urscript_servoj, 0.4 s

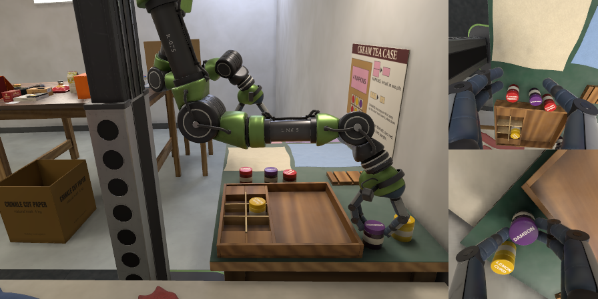R joints 10 8 85 -21 -58 -146, 580 -337 52, 0 0 -100, -79 61 0, 36, tips 0 -27 145, 12 26 147, -12 25 146. L joints -35 -31 138 -24 -74 -144, 310 119 162, 0 0 -100, 100 3 0, 61, tips 0 40 145, 12 -39 146, -12 -39 146. Torso joints 769. Base. Camera 279 -957 487, -6 93 -35, 100 5 -5
servoj([0.1672, 0.1480, 1.4840, -0.3623, -1.0126, -2.5543]) # right
rq_move(182) # right
set_thumb([0.000, -0.027, 0.145]) # right
set_index([0.012, 0.026, 0.147]) # right
set_middle([-0.012, 0.025, 0.146]) # right
servoj([-0.6173, -0.5370, 2.4139, -0.4148, -1.2992, -2.5047]) # left
rq_move(131) # left
set_thumb([0.000, 0.040, 0.145]) # left
set_index([0.012, -0.039, 0.146]) # left
set_middle([-0.012, -0.039, 0.146]) # left
set_torso([0.769])
set_base([0.000, 0.000, 0.0000])

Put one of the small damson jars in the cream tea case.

servoj([0.1683, 0.1462, 1.5033, -0.3582, -1.0283, -2.5626]) # right
rq_move(212) # right
set_thumb([0.000, -0.016, 0.141]) # right
set_index([0.012, 0.015, 0.144]) # right
set_middle([-0.012, 0.016, 0.144]) # right
